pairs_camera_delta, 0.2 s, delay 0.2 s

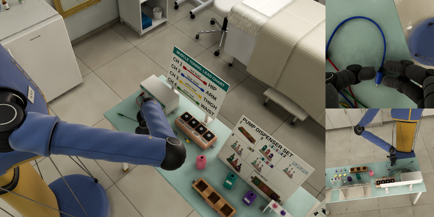R -97 194 1729, 0 58 82, -96 24 -17, 12, tips 0 -18 157, 15 17 159, -15 16 159. Base. Camera 2337, 0 -60 -80

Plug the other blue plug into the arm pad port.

position x=-2 y=+1 z=+10 rotation rx=+0.0 ry=+0.1 rz=+0.3 grip=+1 thumb thumb_x=+0 thumb_y=-1 thumb_z=+1 index index_x=+0 index_y=+1 index_z=+1 middle middle_x=+0 middle_y=+0 middle_z=+1 | base forward=+0 left=+0 turn_left=+0.0
